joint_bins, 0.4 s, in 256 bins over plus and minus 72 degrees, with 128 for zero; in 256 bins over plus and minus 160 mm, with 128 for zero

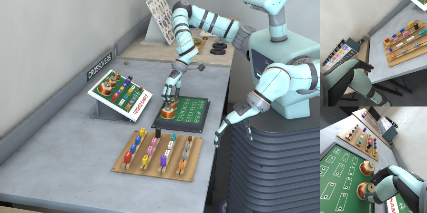R joints 119 57 -100 120 -130 57 -126, 498 -37 910, 0 -1 -100, 84 55 0, 30, tips 13 18 105, 18 61 105, 3 60 105. L joints 75 121 -62 111 118 -56 30, 475 470 994, 0 0 -100, -100 1 0, 81, tips 13 10 103, 18 -89 104, 3 -90 105. Torso joints 157. Base. Camera 932 1358 1538, -24 -88 -41, -97 26 1

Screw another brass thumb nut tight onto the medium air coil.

126 130 128 126 137 119 114 94 128 128 128 128 128 128 128 128 128 128 128 128 128 128 128 128 255 128 128 128 128 128 128 128 128 128 128 128 128 128
